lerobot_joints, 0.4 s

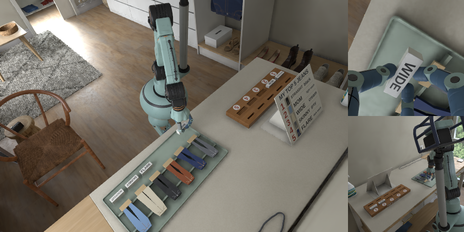R joints 32 1 123 8 47 -40, 297 -185 75, 1 0 -100, 100 6 1, 23, tips 0 -23 147, 14 11 145, -14 11 145. Torso joints 189. Base. Camera 912 -621 1001, -57 37 -74, 67 73 -15
{"j1.pos": 31.6, "j2.pos": 1.0, "j3.pos": 123.2, "j4.pos": 7.6, "j5.pos": 46.6, "j6.pos": -40.0, "grip.pos": 16, "thumb_x.pos": 0.0, "thumb_y.pos": -22.8, "thumb_z.pos": 147.0, "index_x.pos": 13.9, "index_y.pos": 10.8, "index_z.pos": 144.9, "middle_x.pos": -13.6, "middle_y.pos": 10.7, "middle_z.pos": 145.2, "t1.pos": 189.0, "forward.pos": 0.0, "left.pos": 0.0, "turn_left.pos": 0.0}

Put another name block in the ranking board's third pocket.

{"j1.pos": 30.8, "j2.pos": 0.6, "j3.pos": 122.9, "j4.pos": 7.4, "j5.pos": 46.6, "j6.pos": -39.5, "grip.pos": 5, "thumb_x.pos": 0.0, "thumb_y.pos": -14.0, "thumb_z.pos": 143.6, "index_x.pos": 9.9, "index_y.pos": 5.8, "index_z.pos": 142.9, "middle_x.pos": -9.6, "middle_y.pos": 5.8, "middle_z.pos": 143.3, "t1.pos": 189.0, "forward.pos": -0.1, "left.pos": -0.1, "turn_left.pos": 0.0}
